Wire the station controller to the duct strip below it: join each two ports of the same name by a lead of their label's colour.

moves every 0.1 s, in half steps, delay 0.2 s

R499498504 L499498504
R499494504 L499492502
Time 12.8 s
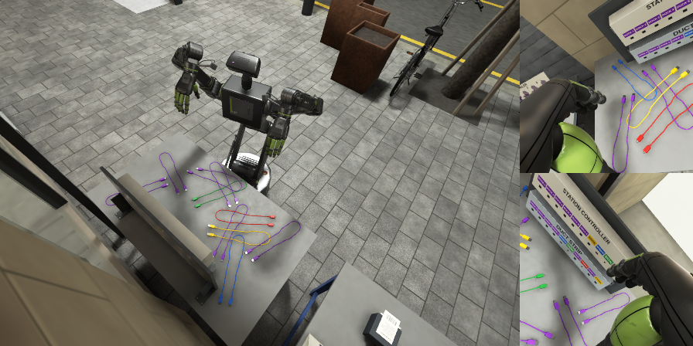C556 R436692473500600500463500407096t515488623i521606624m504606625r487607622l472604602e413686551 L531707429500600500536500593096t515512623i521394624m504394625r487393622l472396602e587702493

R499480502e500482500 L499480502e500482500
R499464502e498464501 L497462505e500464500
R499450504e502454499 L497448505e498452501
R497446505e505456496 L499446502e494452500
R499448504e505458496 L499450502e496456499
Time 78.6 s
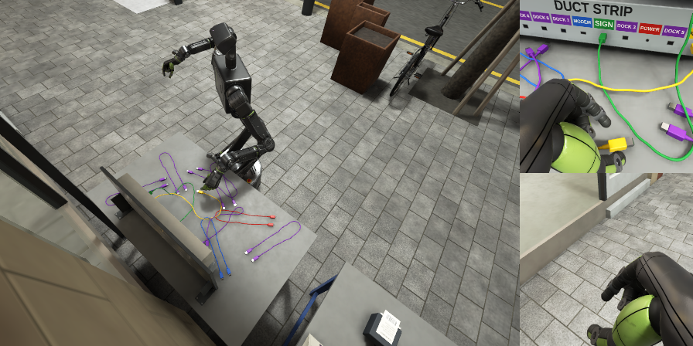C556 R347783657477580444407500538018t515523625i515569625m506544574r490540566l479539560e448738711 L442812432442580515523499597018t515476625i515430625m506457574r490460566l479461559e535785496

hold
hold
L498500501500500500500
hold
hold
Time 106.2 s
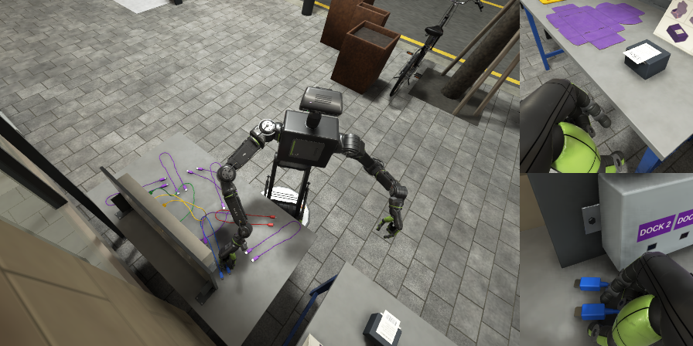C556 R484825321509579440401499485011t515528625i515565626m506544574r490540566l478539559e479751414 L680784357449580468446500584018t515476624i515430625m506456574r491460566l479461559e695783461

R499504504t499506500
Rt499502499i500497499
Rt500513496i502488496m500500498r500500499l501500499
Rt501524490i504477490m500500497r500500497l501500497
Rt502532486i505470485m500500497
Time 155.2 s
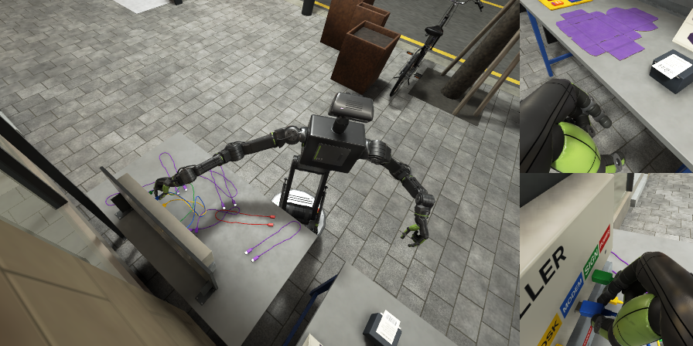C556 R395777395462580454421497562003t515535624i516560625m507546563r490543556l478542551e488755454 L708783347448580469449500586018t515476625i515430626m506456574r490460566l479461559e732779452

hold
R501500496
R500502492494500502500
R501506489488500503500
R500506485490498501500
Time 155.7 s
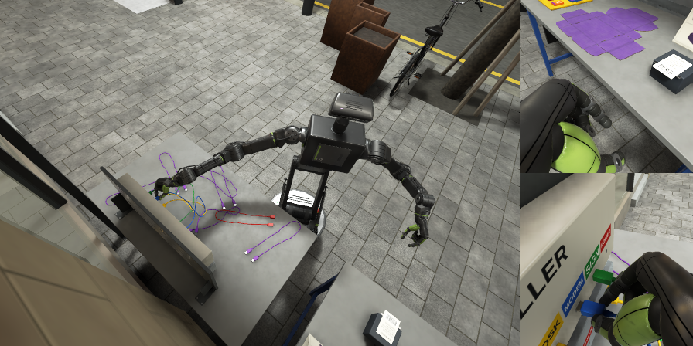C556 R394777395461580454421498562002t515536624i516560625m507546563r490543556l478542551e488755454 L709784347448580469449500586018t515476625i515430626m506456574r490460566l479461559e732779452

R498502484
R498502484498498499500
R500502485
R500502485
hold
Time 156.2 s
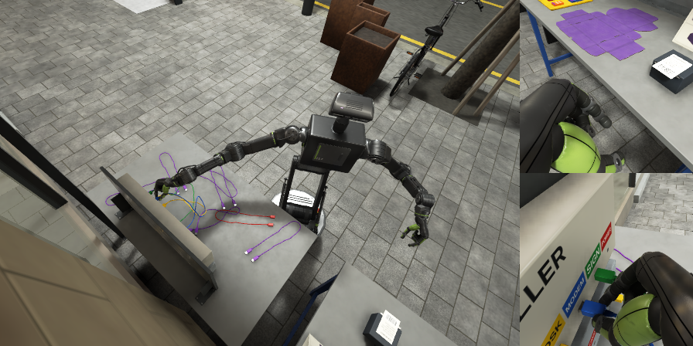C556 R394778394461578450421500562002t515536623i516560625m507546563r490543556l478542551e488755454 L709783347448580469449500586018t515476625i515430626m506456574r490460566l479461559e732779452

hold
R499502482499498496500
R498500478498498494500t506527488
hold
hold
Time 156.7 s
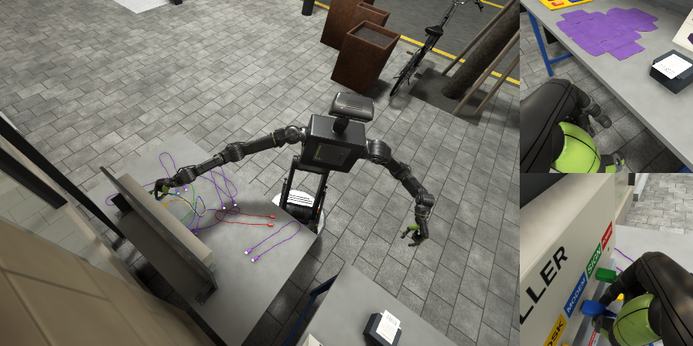C556 R394777394463579451422502562002t515536623i515560625m507546563r490543556l478542551e488755453 L709783348448580469449500586018t515476625i515430626m506456574r490460566l479461559e732779452

R501502481
R498502478499498496500
R497500474500496494500
R499500473
hold
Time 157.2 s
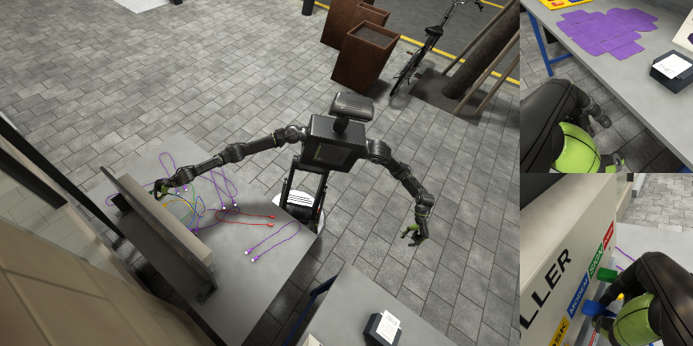C556 R394777393465580451422504562002t515536623i515560625m507546563r490543556l478542551e488754450 L709783348448580469449500586018t515476625i515430626m506456574r490460566l479461559e732779452

Rt505527488
hold
R501502481t504521492i505476490
R502500491t502507498i502491498
R500498500t501499500i500501500
R501498502t501496500i500502500
R505498503t501495500i500504500
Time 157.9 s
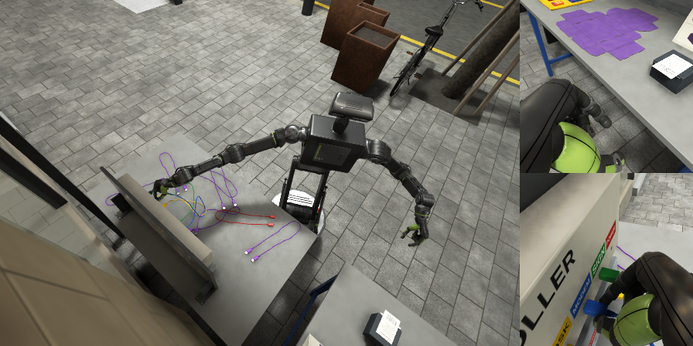C556 R394777393466580451421504562003t513536623i515562626m507546563r490543556l478542551e488753449 L709783347448580469449500586018t515476625i515430626m506456574r490460566l479461559e732779452

R518488520499500498500t501489500i500508499m500498504r500498504l500498503
R534476540t501491501i500508499m500497505l501497505e490500577
R545468550500494500500i500505499m499499506r500498507l501497505e488492601
R551468544500486500500i500501500m499500506r500500504l501499505e496500592
R552468540500482500500i500498500m500500506r500500502e506516573
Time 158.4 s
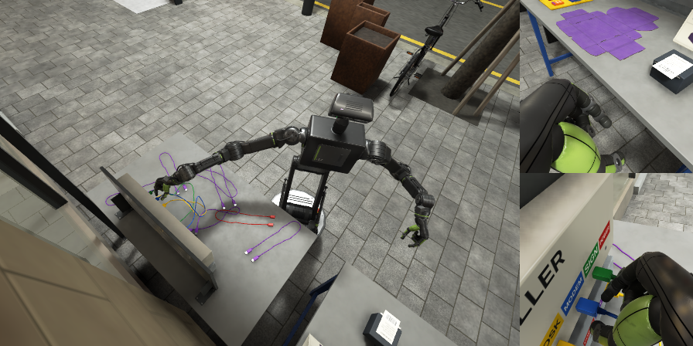C556 R398774398466580450421505561017t514525624i515571625m507543567r490541559l478540554e486753464 L708784347448580469449500586018t515476625i515430626m506456574r490460566l479461559e732779452

R558466538500478500500m500500502r500500502l500500503e516532564
R568464537500472500500m500500502r500500502e522544558
R577460539501468502500m500500502
R590460533502466501500m500500502r500500502
R600460524502464501500
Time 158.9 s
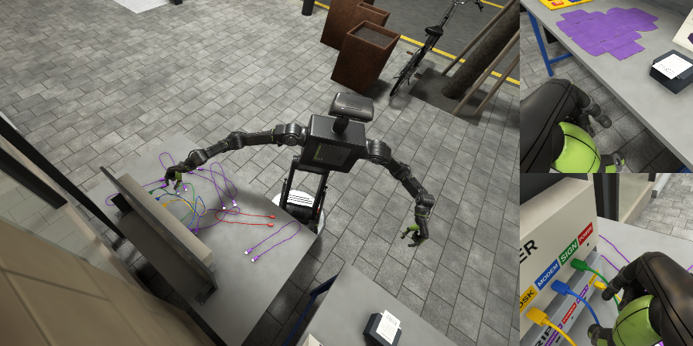C556 R414766408477580444410504544018t515524624i515570625m506543572r490541564l478539559e490762481 L708784347448580469449500586018t515476625i515430626m506456574r490460566l479461559e732779452

R605466511501462502500
R606472500500460500500r500499501
R606478487500460500500e516520514
R608484479500462500500
R608494470500462500500
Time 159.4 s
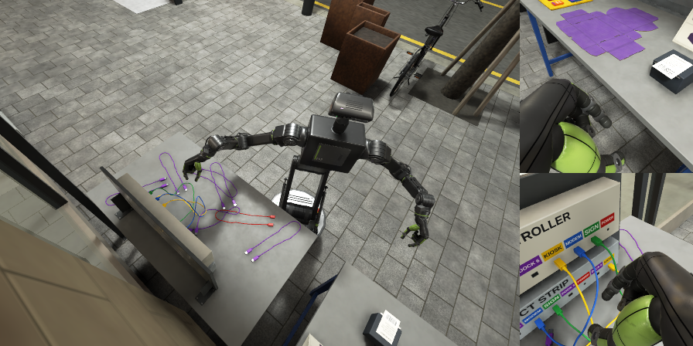C556 R441757411495580440401502512018t515524624i515570625m506543574r490540566l478539559e497772486 L709784347448580469449500586018t515476625i515430626m506456574r490460566l479461559e732779452

R604502463500460500500
R602514457500460500500
R597524453500462500500e513518503
R590540450498462501500e518520505
R577554454498462501500
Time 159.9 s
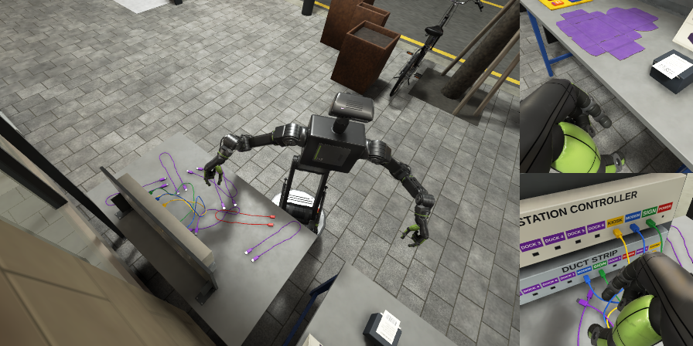C556 R467757403513580441402501481018t515524624i515570625m506543574r490540566l478539559e499776486 L709784347448580469449500586018t515476625i515430626m506456574r490460566l479461559e732779452

R564574460498462501500
R547584466498464501500
R527584478498470501500
R512568491498478501500
R503536497
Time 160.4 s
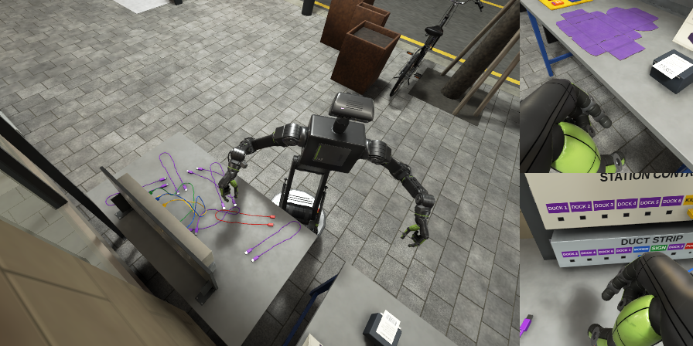C556 R487774392531580448414500448018t515524624i515570625m506543574r490540566l478539559e507783489 L709784347448580469449500586018t515476625i515430626m506456574r490460566l479461559e732779452

R500510500
hold
hold
hold
hold
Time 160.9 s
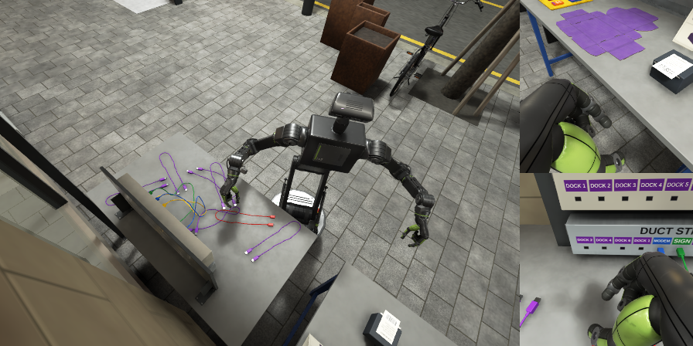C556 R488783391536580451420499440018t515524624i515570625m506543574r490540566l478539559e511787491 L709784347448580469449500586018t515476625i515430626m506456574r490460566l479461559e732779452

R498500499
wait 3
B500499498
B502495492
B504488481
B506480468
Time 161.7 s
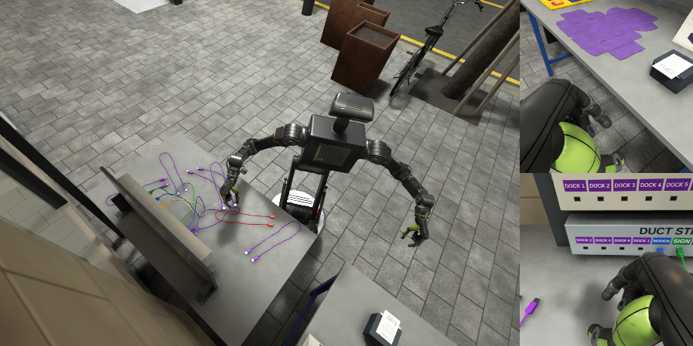C556 R488783391535580451420499441018t515524624i515570625m506543574r490540566l478539559e510787492 L708784347448580469449500586018t515476625i515430626m506456574r490460566l479461559e731779451

B508473457
B510468447
B511462439
B512458432
B512454426
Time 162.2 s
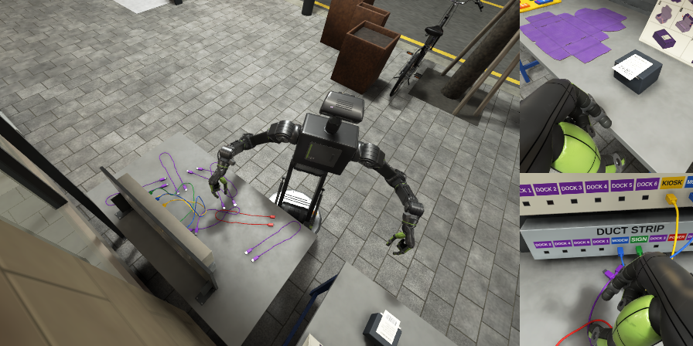C556 R464783410528580446412499453018t515524624i515570625m506543574r490540566l478539559e501787508 L676784334444580477462500593018t515476625i515430626m506456574r490460566l479461559e711779431

B513452423
B513451420
B513452421
B513452422
R502496501 B512454426
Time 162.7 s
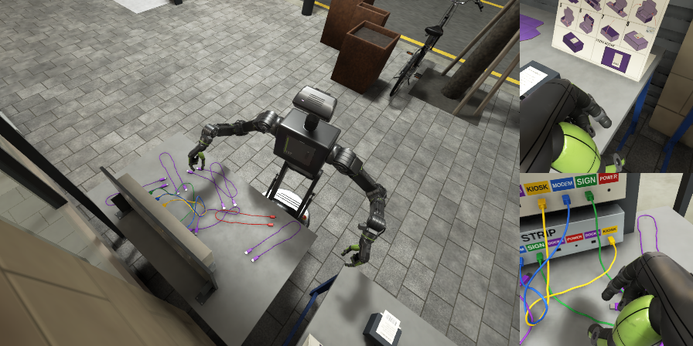C556 R432783450514580441403499477018t515524624i515570625m506543574r490540566l478539559e492787533 L617784323440580492487500599018t515476625i515430626m506456574r490460566l479461559e680779410

B511457431
B511462439
B510467447
B508473455
B506480467
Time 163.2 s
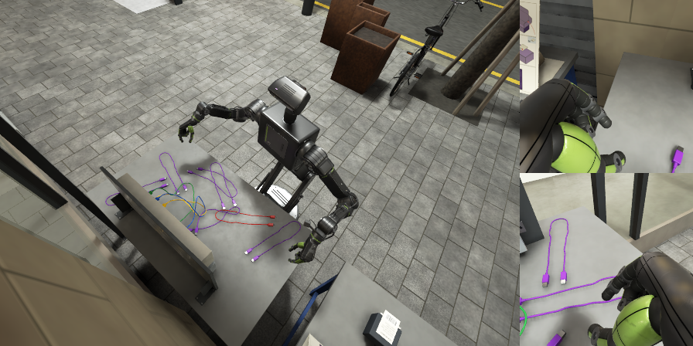C556 R409783500498579439400500503018t515524624i515570625m506543574r490540566l478539559e489787564 L554783329441580508513500599018t515476625i515430626m506456574r490460566l479461559e638779396

B504487478
B502494490
hold
hold
hold
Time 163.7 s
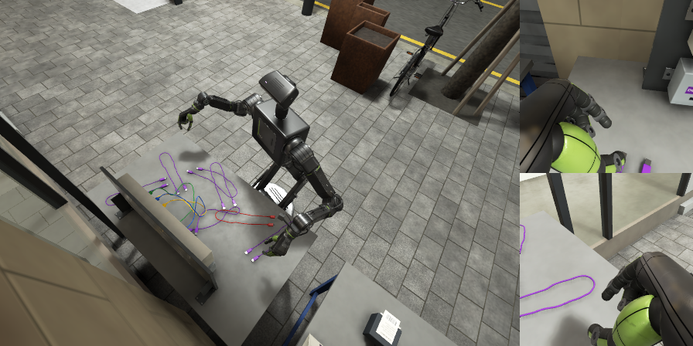C556 R404783522491580440401500514018t515524624i515570625m506543574r490540566l478539559e491787577 L529783336442580515524500597018t515476625i515430626m506456574r490460566l479461559e620779393

hold
hold
L465504516500496500500
L431510529500492500500
L411514537500488500500
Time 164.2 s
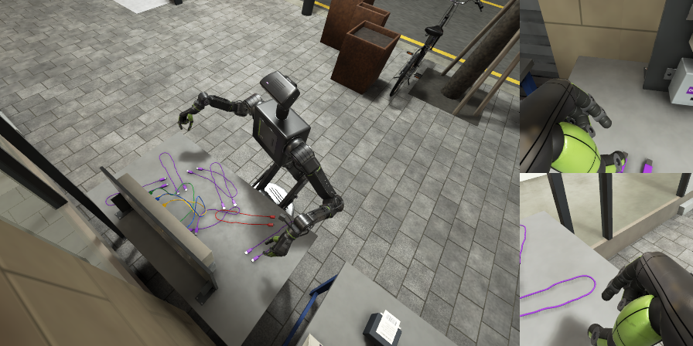C556 R404783521491580440401499514018t515524624i515570625m506543574r490540566l478539559e491787577 L529784335441580514524500597018t515476625i515430626m506456574r490460566l479461559e619779392

L401518542500488500500
L398520543500488500500
L398520545500488500500
L399520546500488500500
L401522546499488498500
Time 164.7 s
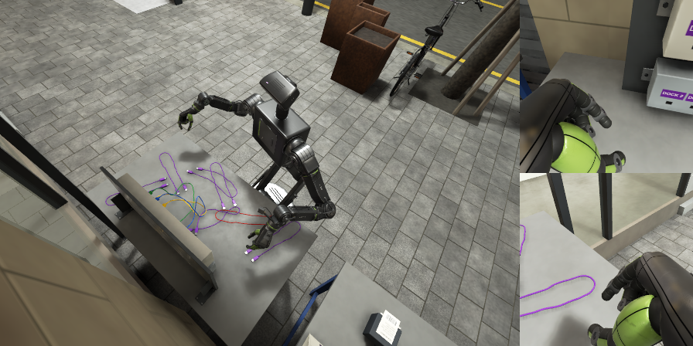C556 R404783521491580440401499514018t515524624i515570625m506543574r490540566l478539559e491787577 L505789346440580508513500599018t515476625i515430626m506456574r490460566l479461559e602785384

L400524544500488500500
L400526544500488500500
L402526544500488500500
L402526544500488500500
L404528543500488500500
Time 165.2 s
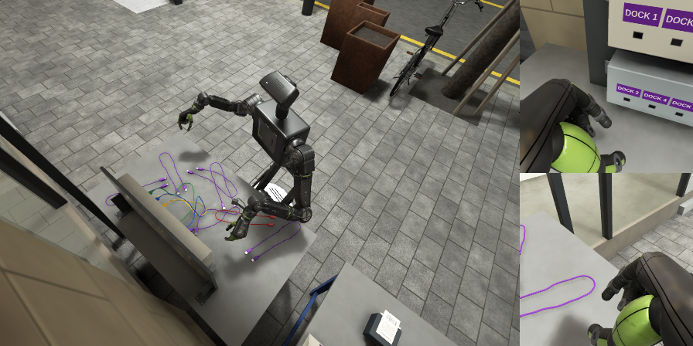C556 R404783521491580440401499514018t515524624i515570625m506543574r490540566l478539559e491787577 L481794356440580502503500600018t515476625i515430626m506456574r490460566l479461559e577794386

L406530542498488501500
L407534540498488501500
L407536540500488500500e414486528
L411542537500488500500e422470503
L419546530500488500500e428468503
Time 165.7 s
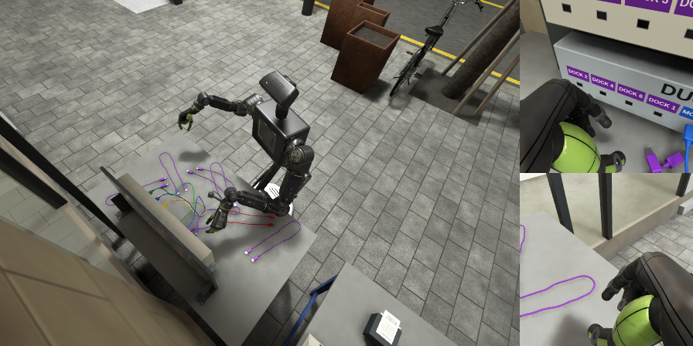C556 R404783522491580440401500514018t515524624i515570625m506543574r490540566l478539559e491786577 L452804367440580494490500600018t515476625i515430626m506456574r490460566l479461559e546796398

L441548520500490500500e445480517
L462544513500492500500e463490523
L483526505
hold
L504498499
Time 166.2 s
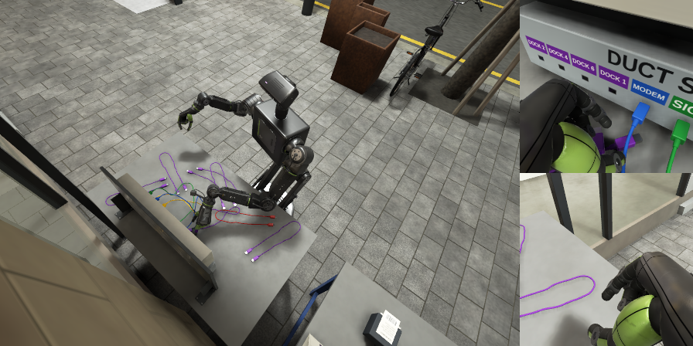C556 R404783522491580440401500514018t515524624i515570625m506543574r490540566l478539559e491787577 L434816373441580488481501598018t515476625i515430626m506456574r490460566l479461559e533791401

L504500499
L501502498t500498500i500501500
L493508489t501491498i501508498m500500499
L487516483500498500500t500497500i500503500m500501500
L489528484t501489498i501509498m500500499r500500499l500500499
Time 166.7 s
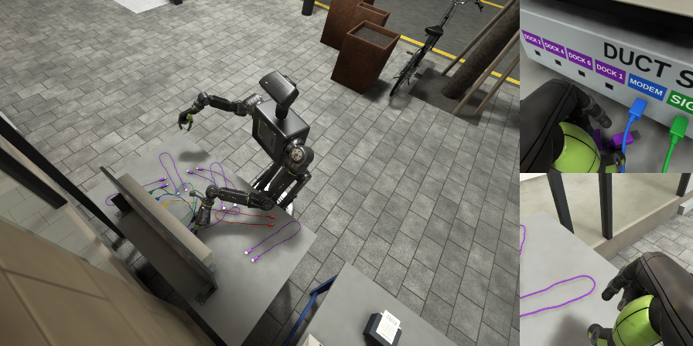C556 R404783522491580440401500514018t515524624i515570625m506543574r490540566l478539559e491787577 L434817373441580488481500598018t515476625i515431626m506456574r490460566l479461559e533791401

L498536492501498502500t502481495i502516495m500500497r500500497l501500497
L503532497t500501500i499498500m500500501r500500501l500500501
L504520499t499509502l500500501
L504516499t498513503i498489503m500500502r500500502
L504514499t498510502i498491502
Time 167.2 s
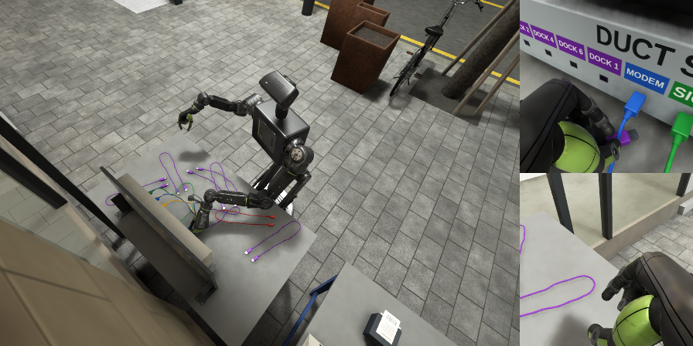C556 R404783522491580440401499514018t515524624i515570625m506543574r490540566l478539559e491787577 L431823370440579488480500598000t517465623i517442623m506457573r490460565l479461559e531791403

Lt497508501i499496501
L502506501499500498500t495508501i500499500
Lt494508501i500502500
Lt493508501
Li500502500
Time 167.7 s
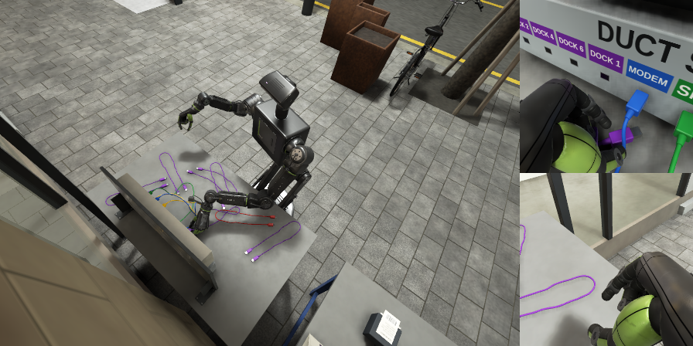C556 R404783522491580440401500514018t515524624i515570625m506543574r490540566l478539559e491787577 L432825370441580487479500598013t518472624i515431626m506457574r490460566l478461559e531791403

Lt493507501
L501504502t493507501
L497504503499498498500t493506501i500503500
L497504503t497497500i500506500
L499504502t499496500i501506500
Lt499496500i501507500
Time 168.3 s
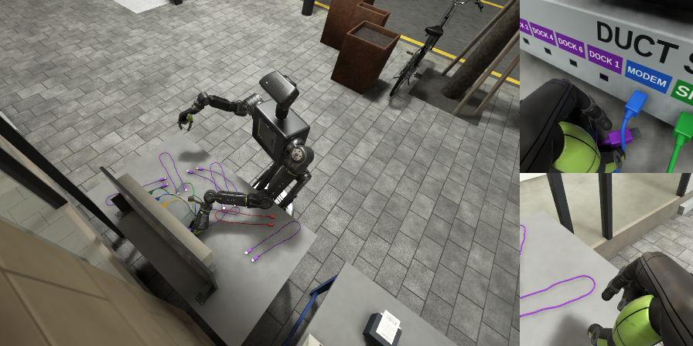C556 R404783522491580440401499514018t515524624i515570625m506543574r490540566l478539559e491787577 L431824370441580486478501598012t516473624i515434626m506457574r490460566l478461559e530791403

Lt499497500i501507499
Lt498502500i500502499
Lt499489497i502514495m500500499r500499499l500500499
Lt500477492i504525490m500500497r500500497l501500497
Lt502470487i506531485
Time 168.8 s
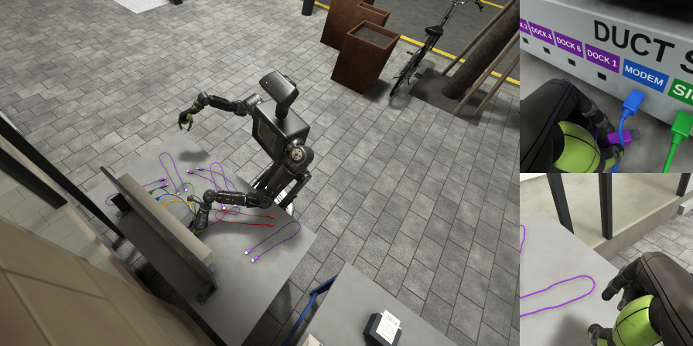C556 R404783522491580440401500514018t515524624i515570625m506543574r490540566l478539559e491787577 L431825370441580486479501598005t517468624i516440626m506457574r490460566l478461559e530790403

Lm500500497r500500497l501499497
Lt502470487i505530484m500500497r500500497l501499497
Lm500500497
Lm500500497r500500497l500500498
Li506531485m500500497r499500497l500500498
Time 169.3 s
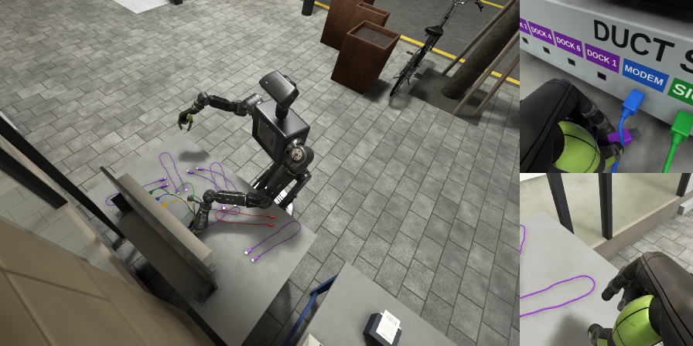C556 R404783522491580440401500514018t515524624i515570625m506543574r490540566l478539559e491787577 L431825370441580486479501598002t517467624i516442625m506456570r491460562l479460555e530790403

L502502501502500499500
L502496501m500500497r500499497l500499498
L502490501
L510486491t502469487i506532484m500500497l500499499
L521486478
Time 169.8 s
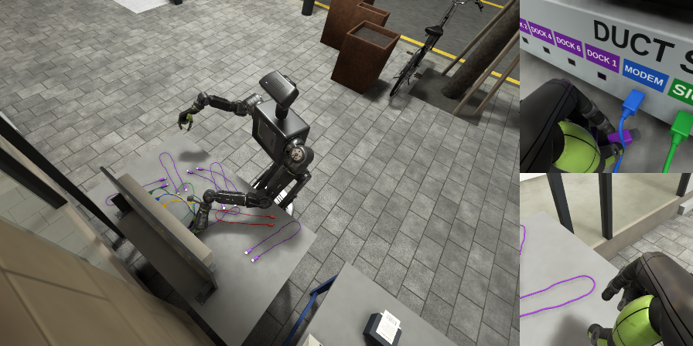C556 R404783522491580440401500514018t515524624i515570625m506543574r490540566l478539559e491787577 L431824370442580487479500598002t517467624i516442626m507456565r490459557l479459552e530790403

L529490469m500499498r499499499l500499499
L530494467
L526486474
L518472483r500498499e513496480
L508458492e503490482
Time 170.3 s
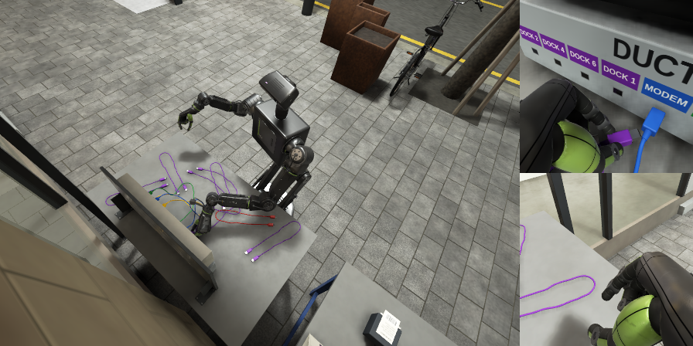C556 R404783521491580440401499514018t515524624i515570625m506543574r490540566l478539559e491787577 L437822363442580487479500598003t517467624i516442626m507455563r490458556l478458551e536792399

L503450497e496490487
L504460499
L504480499
hold
hold
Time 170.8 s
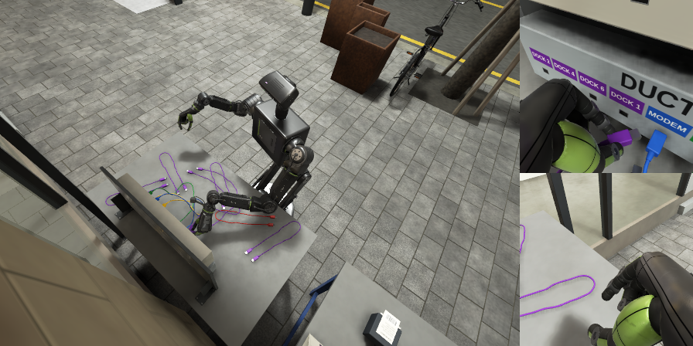C556 R404783522491580440401500514018t515524624i515570625m506543574r490540566l478539559e491787577 L438813362442580487479500598003t517467624i516442626m507455563r490457555l478458551e536790396

L502498499
hold
L504496499
L506496498
hold
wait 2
